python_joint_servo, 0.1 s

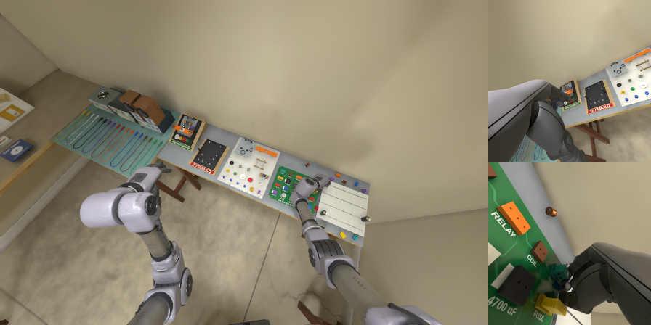R joints 14 6 42 -59 -54 62, 454 -470 32, -29 -51 -81, 79 -61 10, 16, tips 15 32 124, 22 64 125, 5 62 125, -11 40 66, -27 38 59. L joints 8 -1 139 2 -106 -9, 428 265 373, 7 6 -100, -99 15 -5, 96, tips 15 12 123, 26 -105 124, 5 -106 125, -16 -106 122, -40 -102 103. Torso joints 738. Base. Head -6 64. Camera 221 -6 930, 43 -4 -90, -10 -100 0
right.servo_j([0.242, 0.113, 0.742, -1.033, -0.939, 1.088])
right.gripper.move(0.016)
right.move_thumb(0.015, 0.032, 0.124)
right.move_index(0.022, 0.064, 0.125)
right.move_middle(0.005, 0.062, 0.125)
right.move_ring(-0.011, 0.040, 0.066)
right.move_little(-0.027, 0.038, 0.059)
left.servo_j([0.137, -0.016, 2.422, 0.030, -1.856, -0.161])
left.gripper.move(0.096)
left.move_thumb(0.015, 0.012, 0.123)
left.move_index(0.026, -0.105, 0.124)
left.move_middle(0.005, -0.106, 0.125)
left.move_ring(-0.016, -0.106, 0.122)
left.move_little(-0.040, -0.102, 0.103)
torso.move(0.738)
base.move(0.000, 0.000, 0.000)
head.move(-0.099, 1.122)

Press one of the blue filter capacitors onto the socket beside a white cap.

right.servo_j([0.241, 0.114, 0.744, -1.034, -0.938, 1.088])
right.gripper.move(0.009)
right.move_thumb(0.015, 0.036, 0.124)
right.move_index(0.022, 0.061, 0.125)
right.move_middle(0.005, 0.057, 0.125)
right.move_ring(-0.012, 0.041, 0.066)
